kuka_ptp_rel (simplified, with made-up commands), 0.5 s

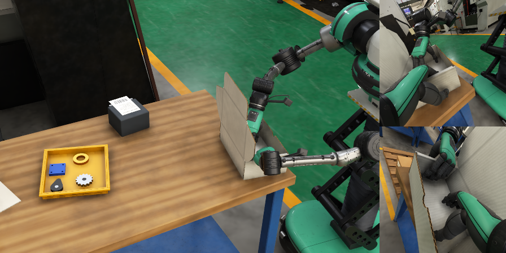R joints 48 31 -51 98 48 -66 5, 520 -38 866, 1 0 -100, 72 69 1, 82, tips 15 -1 124, 21 95 125, 3 96 124, -13 96 122, -28 97 106. L joints 60 15 -33 45 87 -103 -75, 511 109 873, -34 -17 -92, 13 97 -22, 5, tips 18 -38 122, 21 -58 125, 4 -58 124, -12 -57 121, -27 -60 109. Torso joints 267. Base. Camera 1253 1245 1973, -29 -76 -57, -94 34 2

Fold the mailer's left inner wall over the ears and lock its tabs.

R: PTP_REL {A1 -0.07, A2 0.13, A3 0.03, A4 0.35, A5 -0.10, A6 -0.08, A7 0.17}
R: GRIP(80.8)
L: PTP_REL {A1 -0.32, A2 0.66, A3 0.47, A4 2.50, A5 0.35, A6 -0.62, A7 1.84}
L: GRIP(7.6)
L: SET_thumb({thumb_x 1.9, thumb_y 9.3, thumb_z 3.1})
L: SET_index({index_x 0.4, index_y -6.8, index_z 1.9})
L: SET_middle({middle_x 0.0, middle_y -2.5, middle_z 0.1})
L: SET_ring({ring_x 0.0, ring_y -1.9, ring_z 0.0})
L: SET_little({little_x 0.0, little_y -2.0, little_z 0.0})
